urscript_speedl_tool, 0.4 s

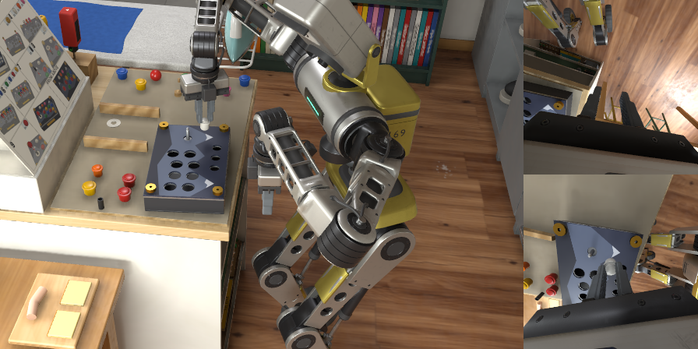R -104 1072 1475, -1 100 1, 94 1 35, 17. L 51 1054 1144, 0 100 0, 2 0 -100, 34. Base. Camera 2071, 2 65 76, 100 -4 0

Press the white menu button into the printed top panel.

speedl(in_tool([-0.089, 0.037, 0.055, 0.01, 0.00, -0.35]), a=5) # right
rq_move(236) # right
speedl(in_tool([0.000, 0.000, 0.000, 0.00, 0.00, 0.00]), a=5) # left
rq_move(176) # left
set_base([0.000, 0.000, 0.000])
